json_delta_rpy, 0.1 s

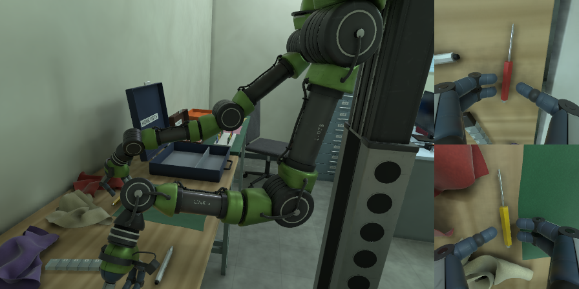R 720 16 836, 0 0 -100, -100 0 0, 28, tips 0 -23 129, 12 22 130, -12 22 130. L 478 430 836, 0 0 -100, 16 99 0, 28, tips 0 23 130, 12 -22 130, -12 -22 130. Base. Camera 219 847 1356, 15 -94 -31, -98 -18 5

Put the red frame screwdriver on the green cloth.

{"right": {"grip": 0.23}}
